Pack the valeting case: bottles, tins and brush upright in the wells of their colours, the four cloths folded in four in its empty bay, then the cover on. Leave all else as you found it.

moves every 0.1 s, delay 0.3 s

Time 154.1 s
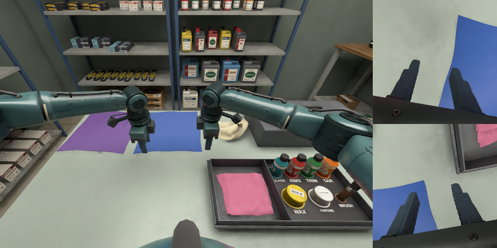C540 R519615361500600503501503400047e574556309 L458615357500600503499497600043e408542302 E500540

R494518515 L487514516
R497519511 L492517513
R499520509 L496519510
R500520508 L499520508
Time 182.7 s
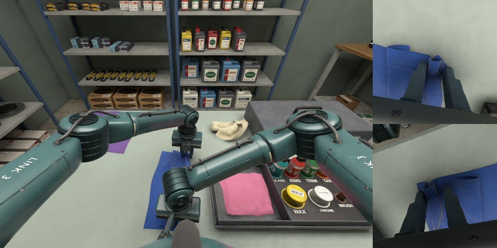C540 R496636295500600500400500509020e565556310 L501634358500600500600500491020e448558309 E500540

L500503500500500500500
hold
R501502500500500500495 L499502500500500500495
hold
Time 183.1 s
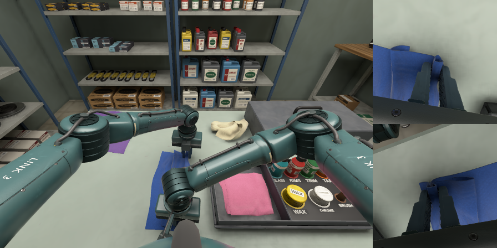C540 R496636295500600500400500509013e565556310 L501634358500600500600500491013e448558309 E500540

hold
hold
R501502500500500499496 L500503500500500500496
L500503500500500500504
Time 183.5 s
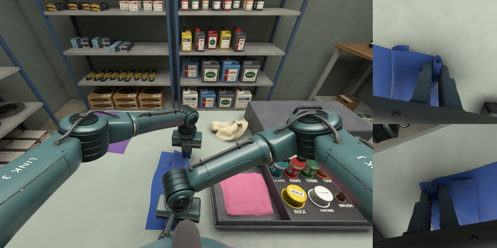C540 R496636295499600500400499509011e565556310 L501634358500600500600500491011e448558309 E500540

L499503500500500500504
hold
L499503501500500500504
hold
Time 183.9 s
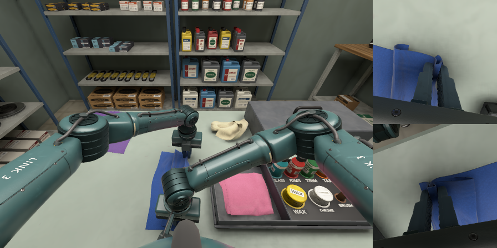C540 R496636295500600500400500509011e565556310 L501634358501600500600499491006e448558309 E500540

L499503500500500500504
hold
L499503501
hold
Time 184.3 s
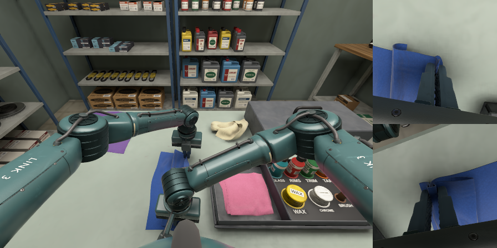C540 R496636295500600501400500509011e565556311 L501634358501600500600499491003e448558309 E500540

hold
R499497499 L498498501
R497491499 L496492501500500501500
R494484499 L493484501
R492478499e495486503 L492477501500499500500e487484503
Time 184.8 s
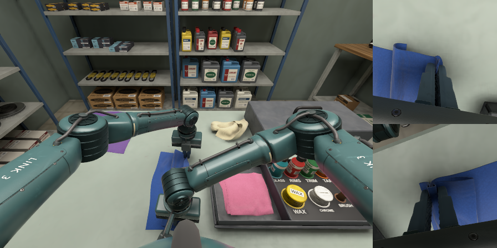C540 R496635295500600500400500509011e565556310 L501634358501600500600499491003e447557309 E500540

R492475500e494484503 L492474501e488482504
R492474500499500500500e494486502 L491474501
R492475500499499500500e496486502 L491474501
R491475500 L491474501499499501500
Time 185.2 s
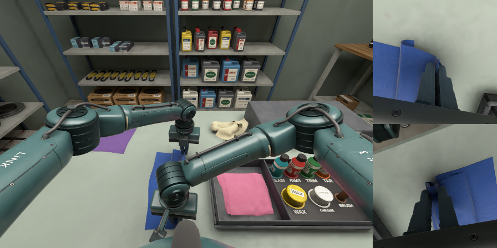C540 R493627295500600501400500509011e563550311 L498625358500600500600500491003e443552311 E500540

R489475500 L489474501
R487476500 L486475501
R483476501500499500500 L481475502500499500500
R480476501500498500500 L475475502500498500500
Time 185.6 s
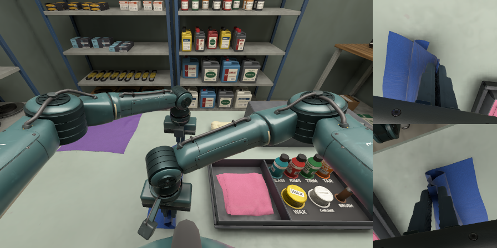C540 R489616295500600500400500508011e560545312 L494614358499600499600501492003e437546311 E500540

R477476501500497500500 L472475503500497500500
R475477501500497500500 L470476503500497500500
R474480502 L468479503500497500500e476485494
R472485502500498500500 L466484503500498500500
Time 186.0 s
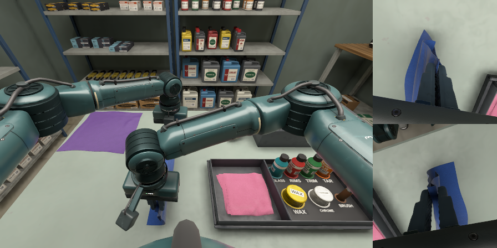C540 R480605296500600500400500506011e553540312 L484604359499600500600501495003e428540310 E500540

R471491502 L466490503500498500500
R471497502500498500500 L466496503500498500500
R474500502500498501500e476499494 L468500502500498500500
R477502502500498501500e479499494 L472501502
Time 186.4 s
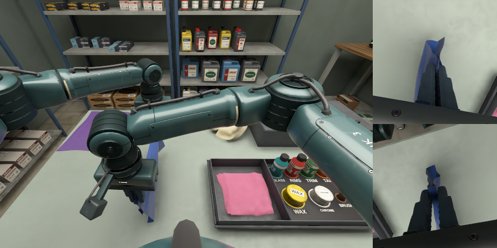C540 R468598297501600500400501503011e542537310 L470596360500600500600500498003e417535307 E500540

R483502502 L480501502500499500500
R488502501 L487501501
L494501501
R498501500
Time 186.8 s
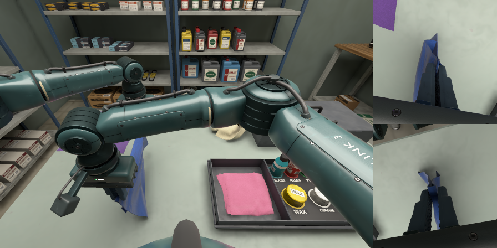C540 R459598297500600500400500500011e533537308 L458596360500600500600500500003e410536304 E500540

hold
L500500500
hold
hold
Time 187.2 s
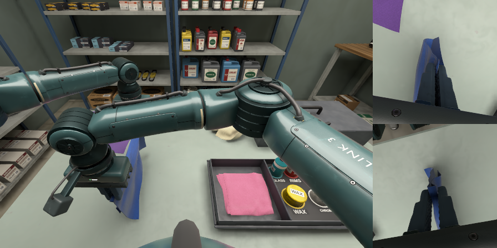C540 R457598297500600500400500500011e531538307 L457597361500600500600500500003e409536303 E500540

hold
hold
hold
hold
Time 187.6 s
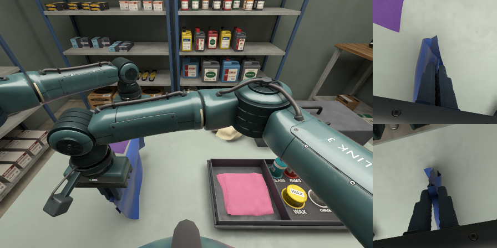C540 R457598297500600500400500500011e531538307 L457597361500600500600500500003e409536303 E500540

hold
hold
hold
hold
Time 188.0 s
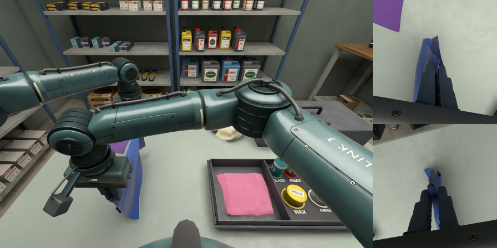C540 R457598297500600500400500500011e531538307 L457597361500600500600500500003e409536303 E500540

hold
R499492499 L498492500
R498483499500499500500 L497484500500499500500
R497480499 L497481500
R497483499 L497483500
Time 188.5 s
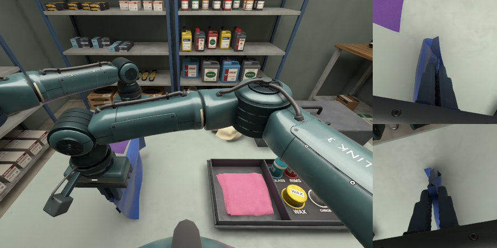C540 R457597297500600500400500500011e531537307 L456595360500600500600500500003e409536303 E500540

R499490500 L498490500
hold
R500500500
hold
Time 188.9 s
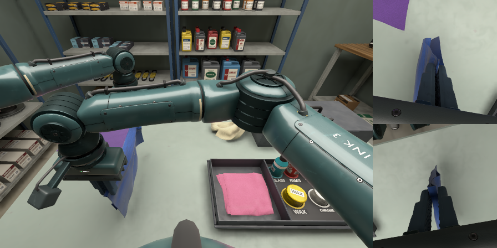C540 R456590297500600500400500499011e530534307 L455589360500600500600500501003e408533302 E500540

hold
hold
hold
hold
